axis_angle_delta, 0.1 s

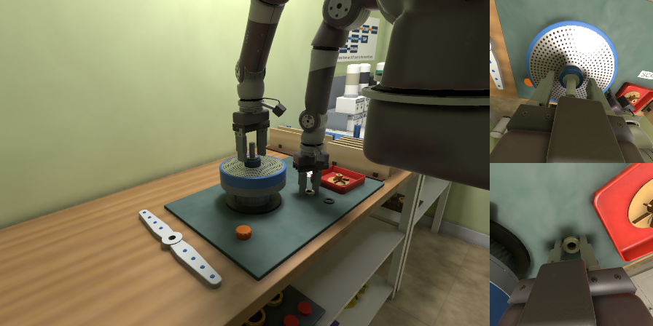R 414 -145 885, 0 0 -100, -51 -86 0, 33. L 510 5 1019, 0 0 -100, -1 -100 0, 64. Base. Camera -6 497 1266, 69 -62 -36, -68 -74 -3

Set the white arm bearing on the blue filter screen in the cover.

right position: 0.0 0.1 1.9; rotation: 0.03 -0.42 0.91 0.6; gripper: 2.3
left position: 0.0 0.4 3.5; rotation: 0.78 0.62 -0.08 0.2
base: 0.0 0.0 0.0
